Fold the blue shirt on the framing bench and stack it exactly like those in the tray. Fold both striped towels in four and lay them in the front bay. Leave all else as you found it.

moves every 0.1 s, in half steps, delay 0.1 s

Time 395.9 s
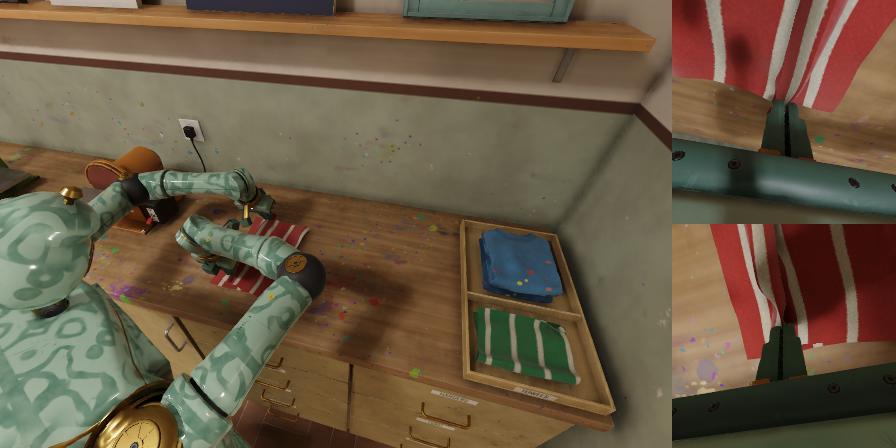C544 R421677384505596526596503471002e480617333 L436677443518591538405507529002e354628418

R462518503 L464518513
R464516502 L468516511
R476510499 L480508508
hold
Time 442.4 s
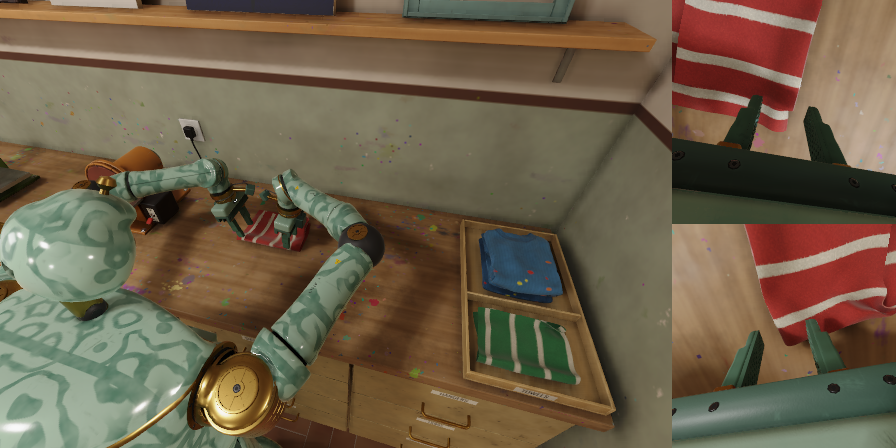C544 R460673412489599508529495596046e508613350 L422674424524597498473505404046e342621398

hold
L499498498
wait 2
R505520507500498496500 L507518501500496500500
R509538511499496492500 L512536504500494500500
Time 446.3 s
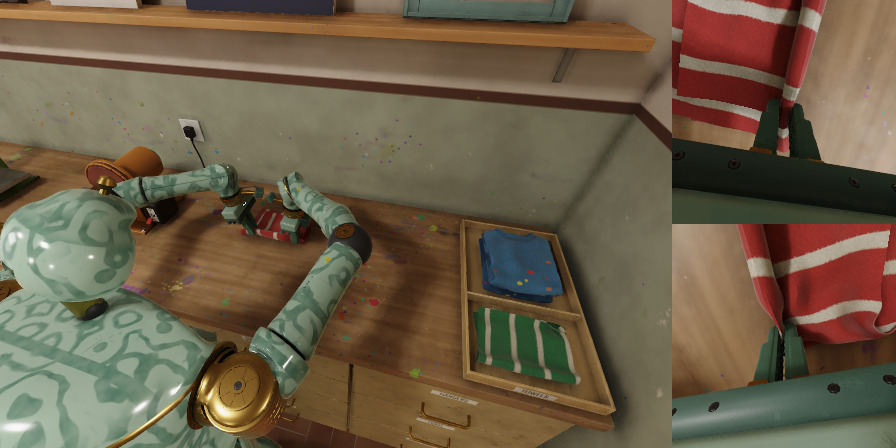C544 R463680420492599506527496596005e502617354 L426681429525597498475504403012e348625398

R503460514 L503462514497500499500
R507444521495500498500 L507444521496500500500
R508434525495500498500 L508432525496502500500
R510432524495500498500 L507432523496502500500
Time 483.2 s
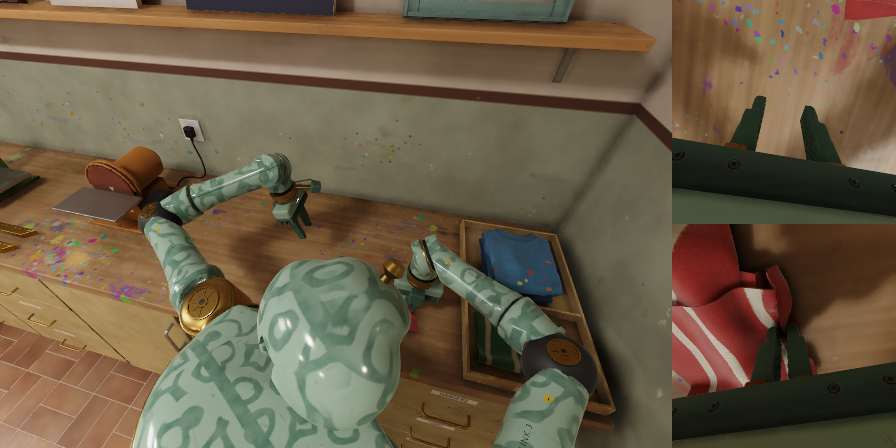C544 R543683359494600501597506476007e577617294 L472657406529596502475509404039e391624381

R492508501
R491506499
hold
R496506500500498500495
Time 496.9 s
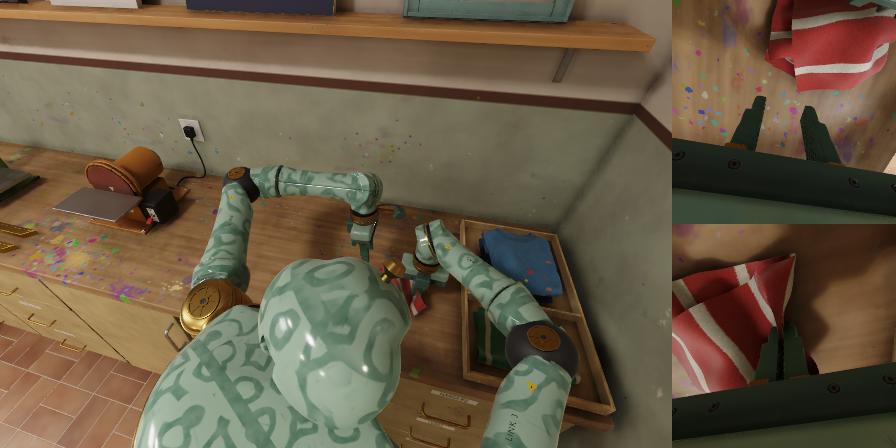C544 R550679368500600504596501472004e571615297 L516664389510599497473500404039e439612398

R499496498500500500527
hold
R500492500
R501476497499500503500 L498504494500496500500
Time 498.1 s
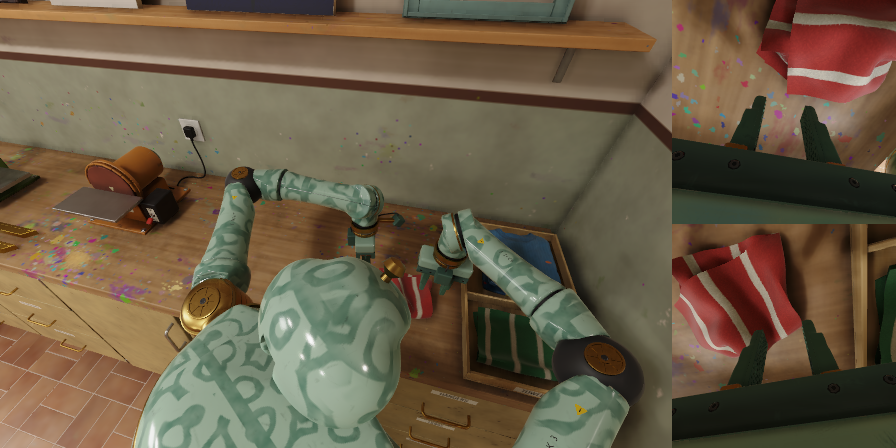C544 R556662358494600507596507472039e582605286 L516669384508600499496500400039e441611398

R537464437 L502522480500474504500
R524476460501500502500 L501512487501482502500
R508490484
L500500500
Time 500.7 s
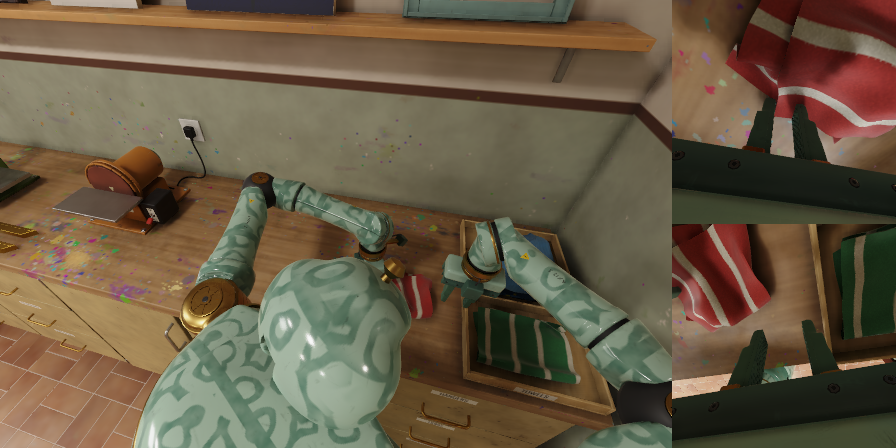C544 R563655346493599509596510472039e590601272 L518684379502600500517500401020e449616398

L501500493
L501500493500500500494
L500500494
L500502494500500500497
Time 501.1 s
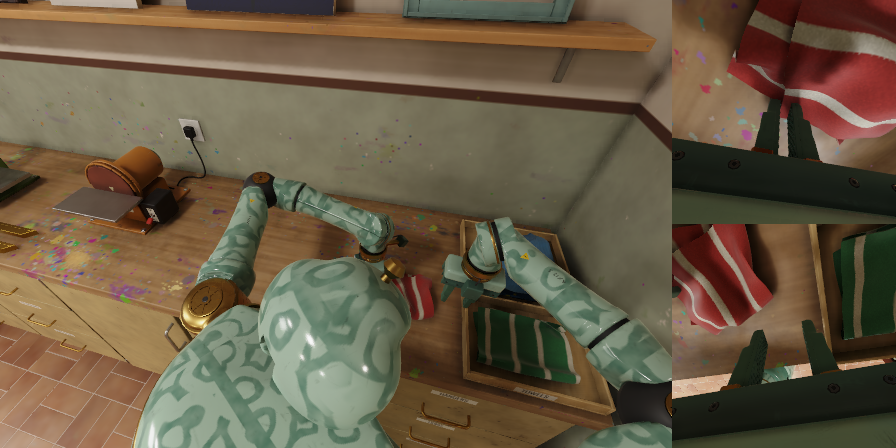C544 R563655346493599509596510472039e590601272 L519684378502600500517499401010e450615398

L500502494
L499504492
L499504492
L501504491
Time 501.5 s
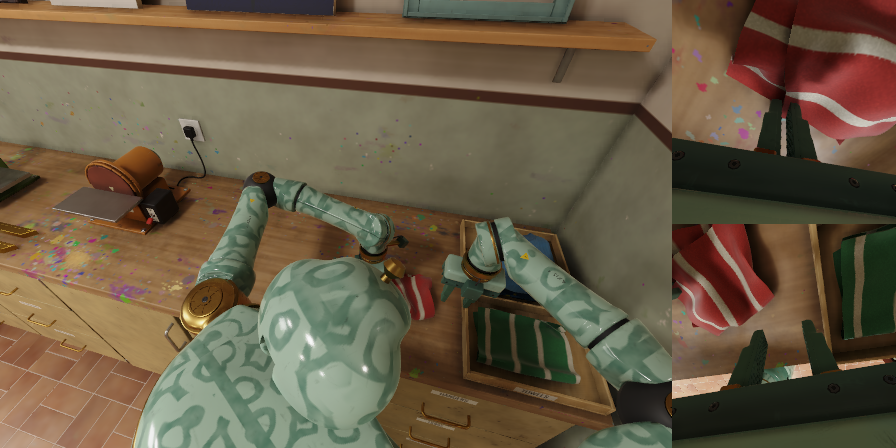C544 R563655346493599509596510472039e590601272 L519684377502600500517499401007e450615398

hold
hold
hold
L497494499
L496482500
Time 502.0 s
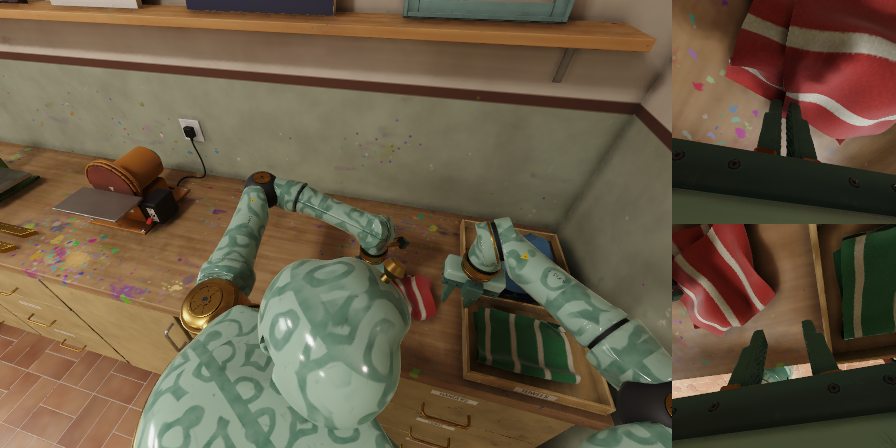C544 R563655346493599509596510472039e590601273 L519684376502600500517499401007e450615398

L496476500
L496472502500500500495
L496472500
L496470502
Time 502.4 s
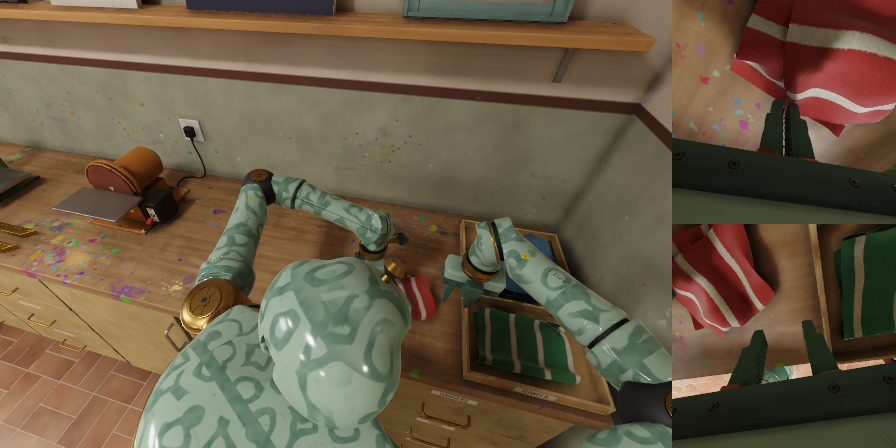C544 R563655346493599509596510472039e590601272 L518680376502600500517499401002e449613398

L497472499
L497474499
L497482499
hold
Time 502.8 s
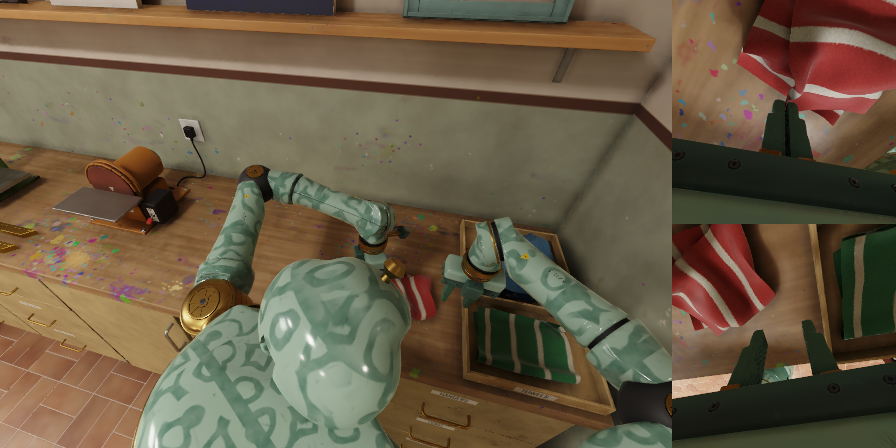C544 R563655346493599509596510472039e590601272 L518674376502600500517499401002e448610398

hold
hold
L504470500503504497500
L509440501506508493500e492462492
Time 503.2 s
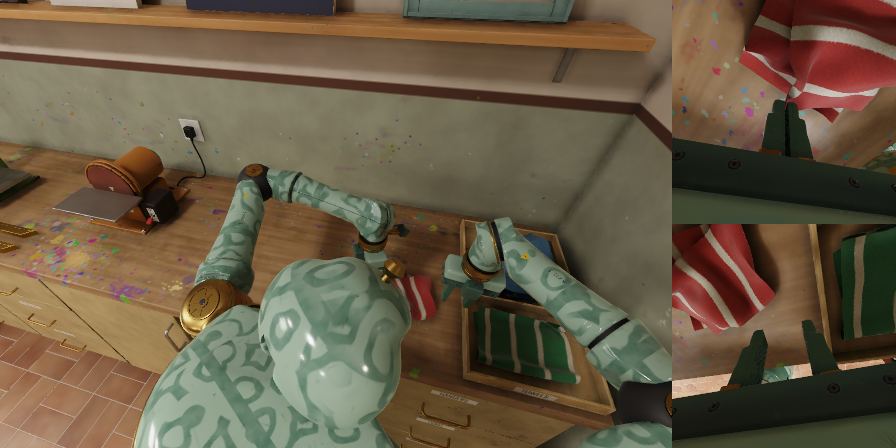C544 R563655346493599509596510472039e590601272 L518673377502600500517499401002e448609397

L511422500509510490500e491456489
L511424500509508490500
L511424500508508488500
L512426502507510491500
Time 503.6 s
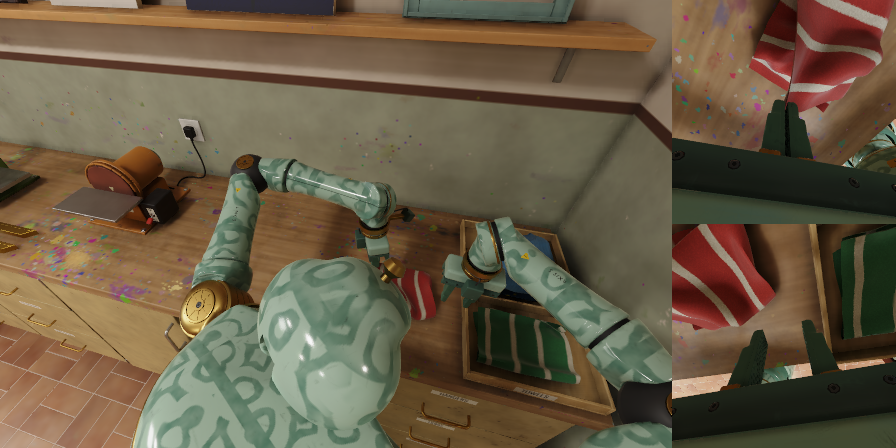C544 R563655345493599509596510472039e590601272 L520658377509599505511504401002e446602396

L509426505510510492500
L506426510511510491500
L503426514511510491500
L502428514512510493500
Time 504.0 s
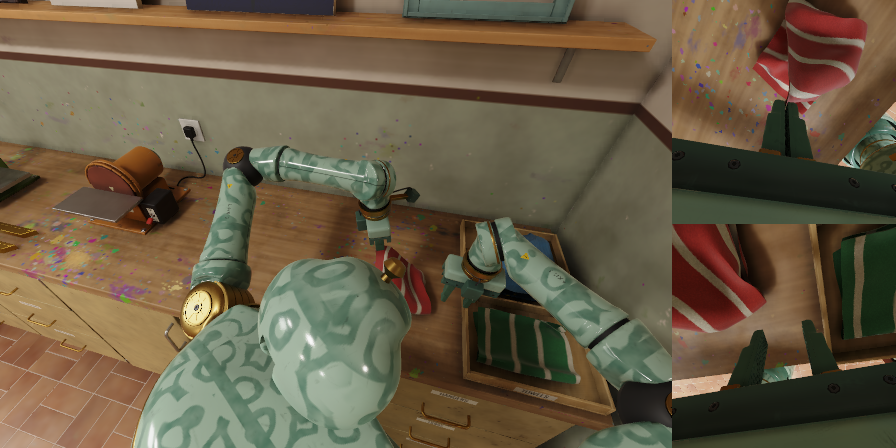C544 R563655346493599509596510472039e590601272 L522642379517598511504511401002e444595393

L503428514512510493500
L505428511512510493500
L503428514512510493500
L503428514512510493500
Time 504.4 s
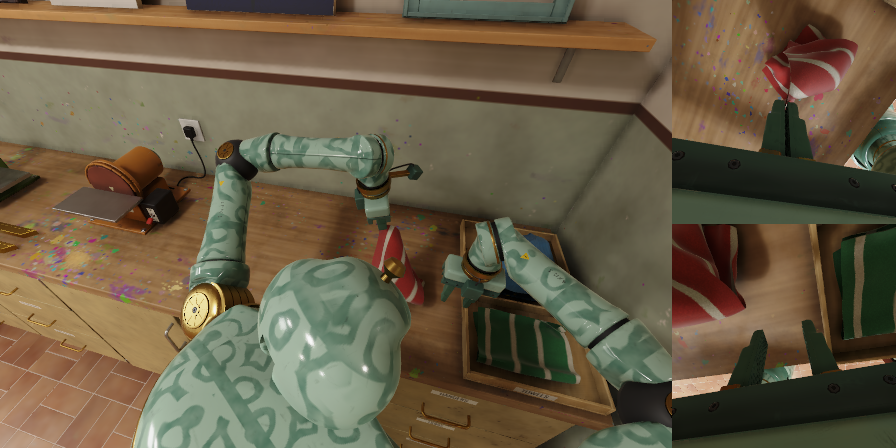C544 R563655346493599509596510472039e590601272 L523627382522596518498519402002e442590391

L501426519512508493500
L497428523514508492500
L494426526513508490500
L494428526514508492500
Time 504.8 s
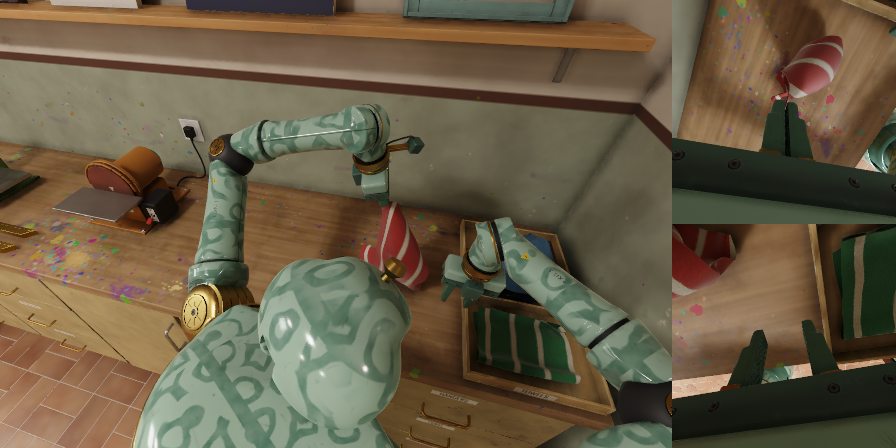C544 R563655346493599509596510472039e590601272 L523612386529593525493527404002e441585388

L495428526514508492500
L495426526514508492500
L495426526514508492500
L495428524514508492500
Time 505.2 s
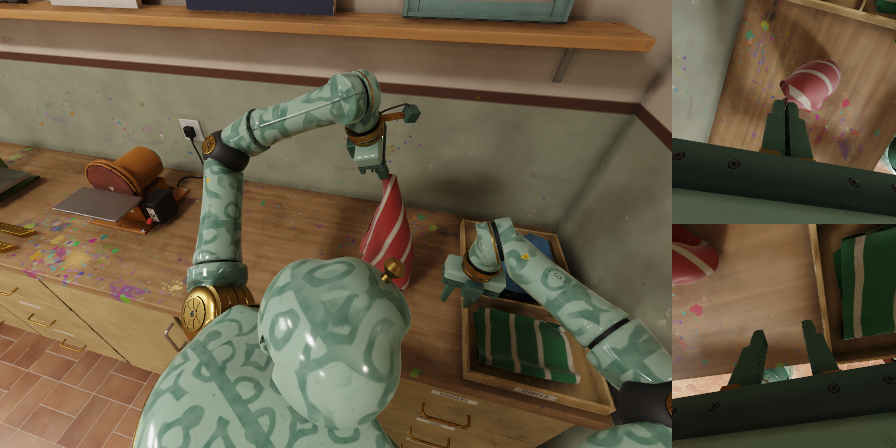C544 R563655346493599509596510472039e590601272 L522597392535588531490536407002e439582386

L491432521512504493500
L489434520513498495500
L489434520514496497500
L491436519514496497500
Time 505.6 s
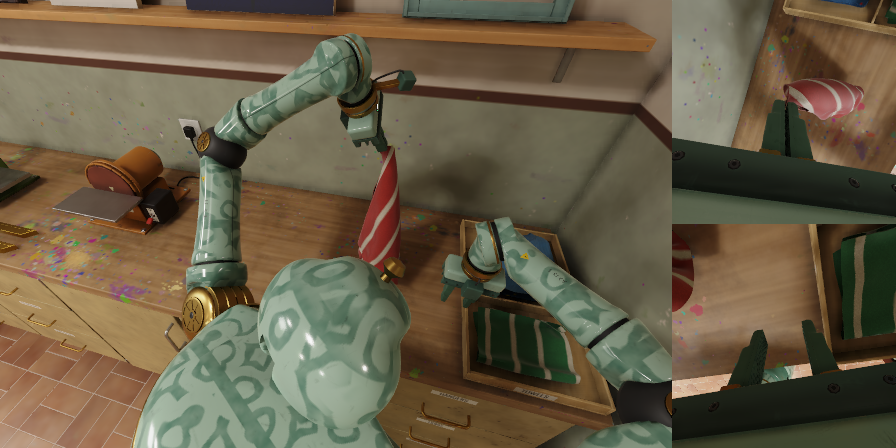C544 R563655346493599509596510472039e590601272 L520583397539584538490545411002e439579384

L491434519512496497500
L490438517511496495500
L491462510
L494484502504498498500
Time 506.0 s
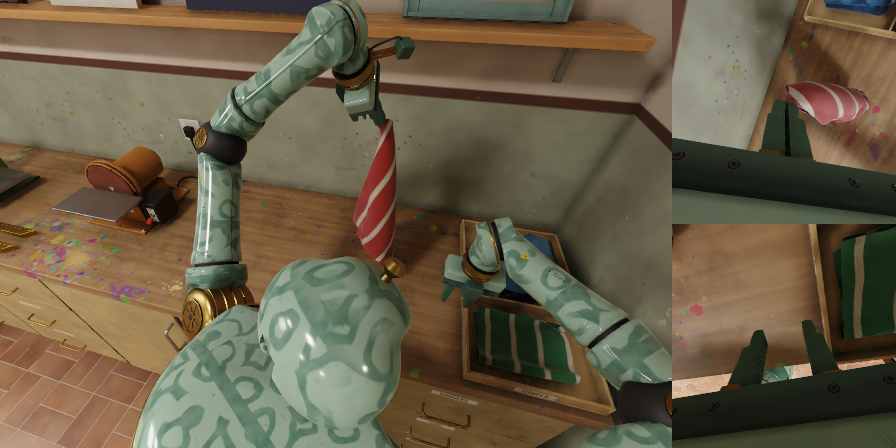C544 R563655346493599509596510472039e590601272 L518572400540580544492551414002e441574380

L498498501
hold
L499500498502500499500
hold
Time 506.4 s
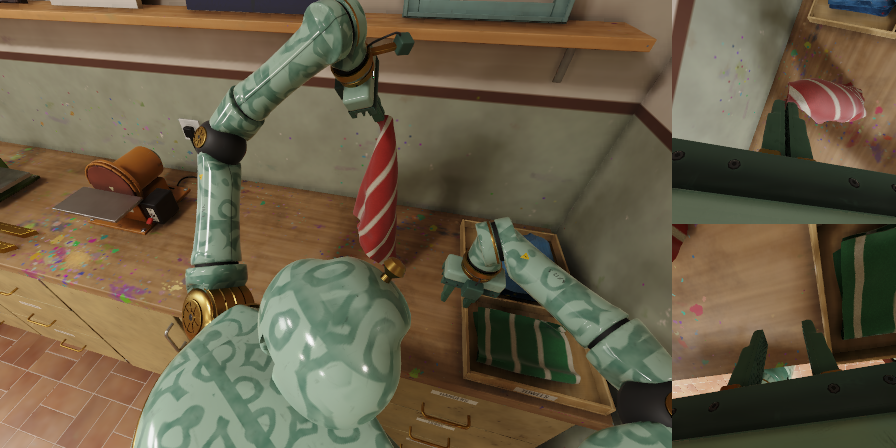C544 R563655346493599509596510472039e590601272 L518570401540580546493552415002e441573379

hold
hold
hold
hold
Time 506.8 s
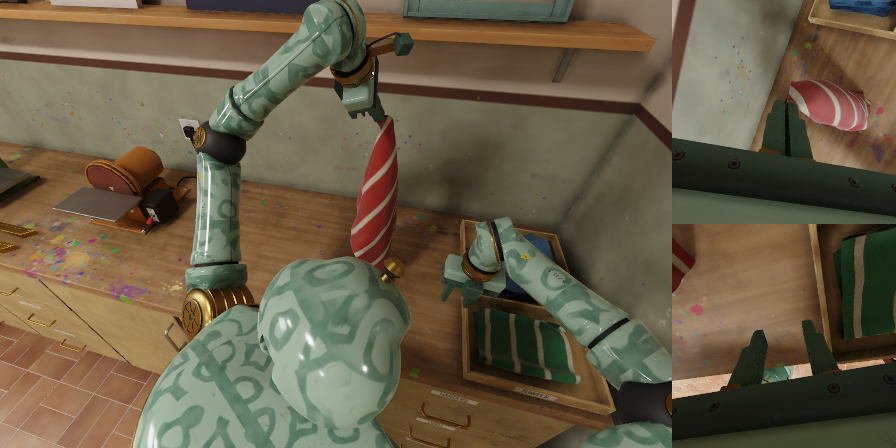C544 R563655346493599509596510472039e590601272 L518570401540579546494553415002e441573379

hold
hold
hold
hold
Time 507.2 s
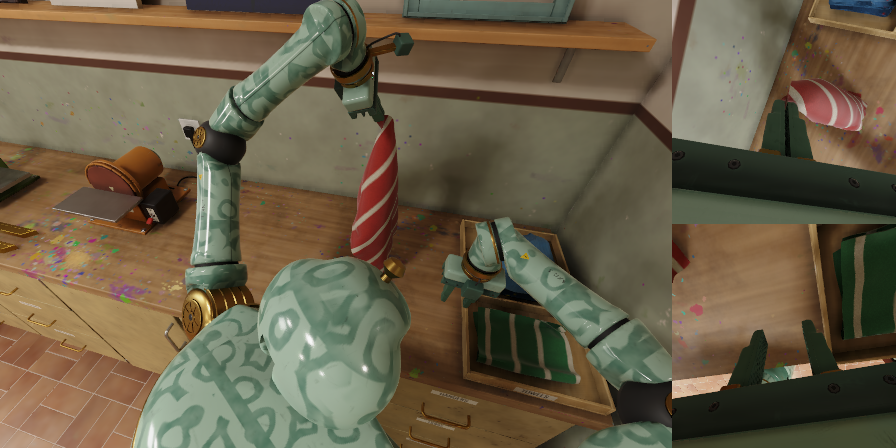C544 R563655346493599509596510472039e590601272 L518570401540579546494553415002e441573379

hold
hold
hold
hold
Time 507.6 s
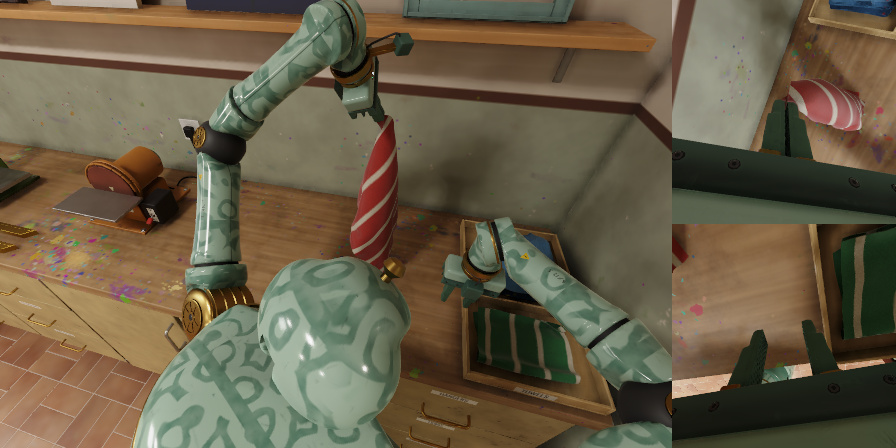C544 R563655346493599509596510472039e590601272 L518570401540579546494553415002e441573379

hold
hold
hold
hold
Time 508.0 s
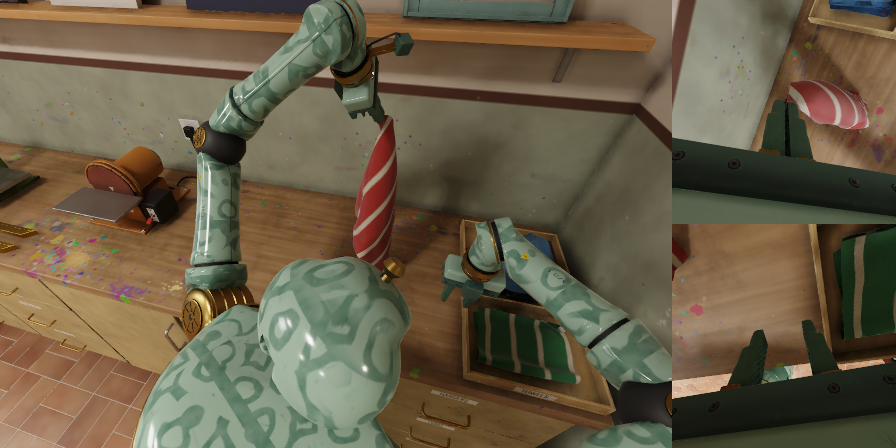C544 R563655346493599509596510472039e590601272 L518570401540579546494553415002e441573379

hold
hold
hold
hold
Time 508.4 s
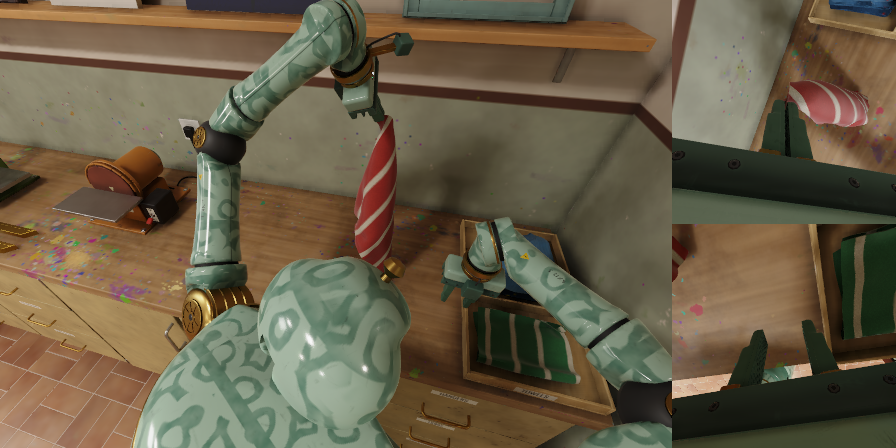C544 R563655346493599509596510472039e590601272 L518570401540579546494553415002e441573379

hold
hold
hold
hold
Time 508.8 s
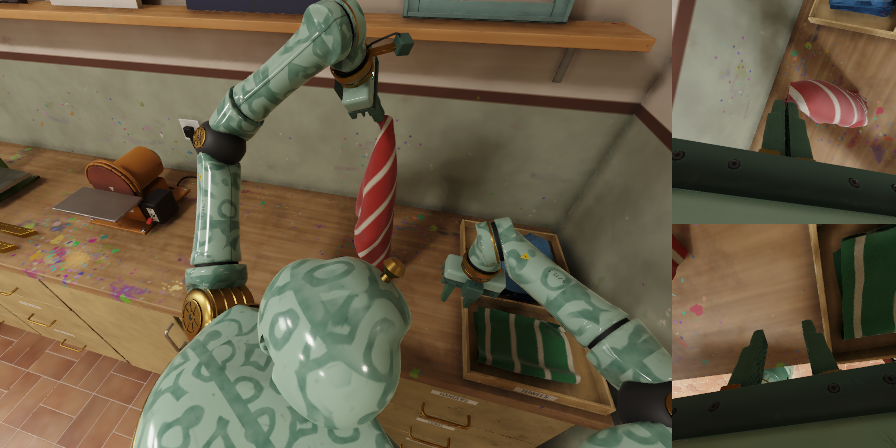C544 R563655346493599509596510472039e590601272 L518570401540579546494553415002e441573379

hold
hold
hold
hold
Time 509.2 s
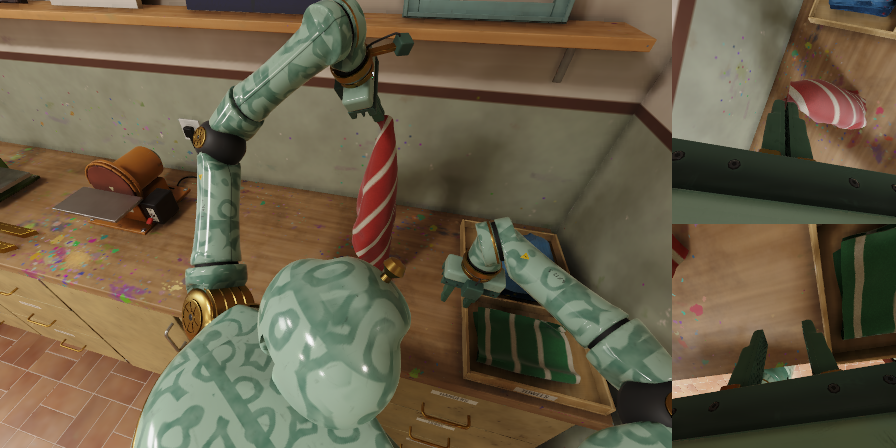C544 R563655346493599509596510472039e590601272 L518570401540579546494553415002e441573379

hold
hold
hold
hold
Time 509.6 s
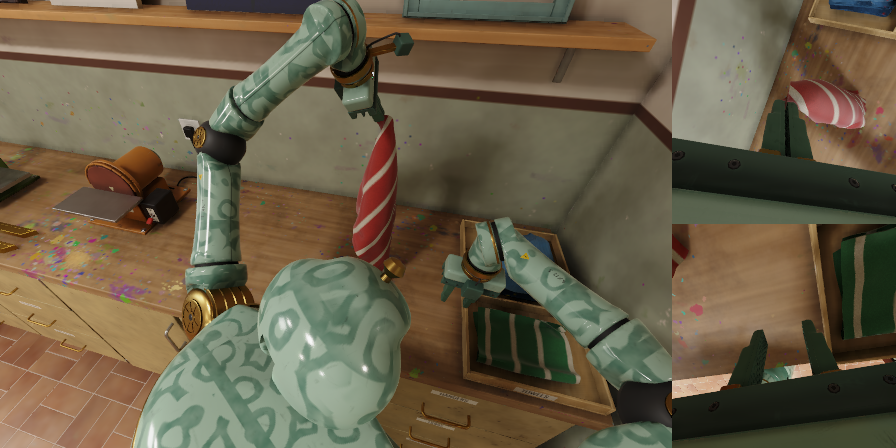C544 R563655346493599509596510472039e590601272 L518570401540579546494553415002e441573379

hold
hold
hold
hold
hold
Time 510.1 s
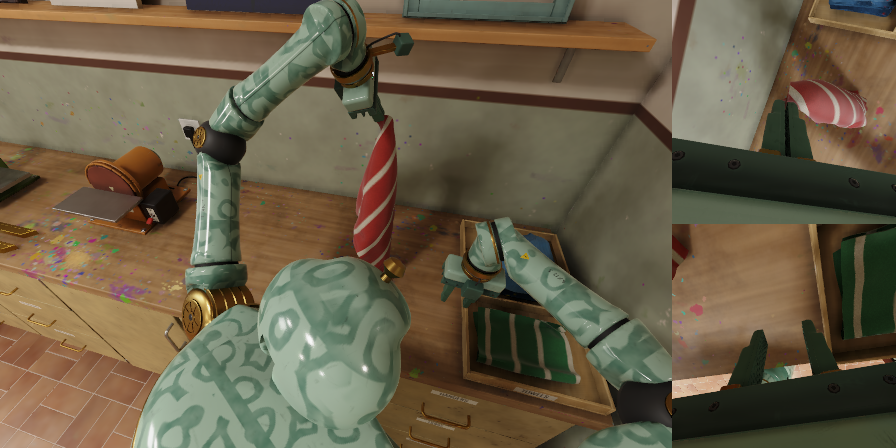C544 R563655346493599509596510472039e590601272 L518570401540579546494553415002e441573379

hold
hold
hold
L499498498501502502500
L503498497504510505500
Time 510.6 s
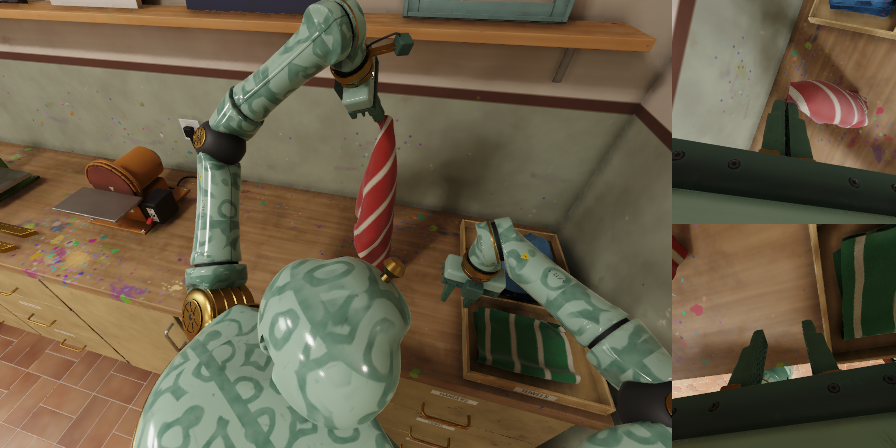C544 R563655346493599509596510472039e590601272 L518570401540579546494553415002e441573379

L506498493510520509500
L509496490512524513500
L509496490512524513500
L509496490512526513500
